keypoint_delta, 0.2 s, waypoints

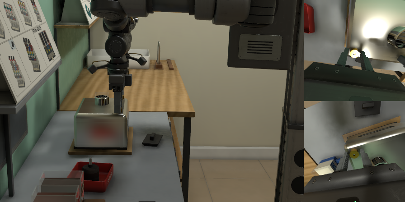R -109 424 1651, 0 100 0, -5 0 -100, 36. L -105 423 1481, 0 100 0, 5 0 100, 35. Base. Camera 1333, 0 26 97, 100 -2 0

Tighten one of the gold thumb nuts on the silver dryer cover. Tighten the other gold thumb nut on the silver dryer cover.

R501500500469500492531500508 L500500500469500492531500508 B500500500
